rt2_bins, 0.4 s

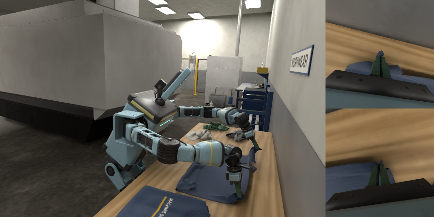R 669 -231 850, 25 0 -97, 0 -100 0, 6. L 734 238 933, 53 1 -85, 0 -100 -1, 3. Base. Camera 690 -1205 1449, -40 89 -20, 91 41 2

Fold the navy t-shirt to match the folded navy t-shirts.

0 112 128 136 128 112 128 240 92 128 148 128 133 128 255 128 128 128
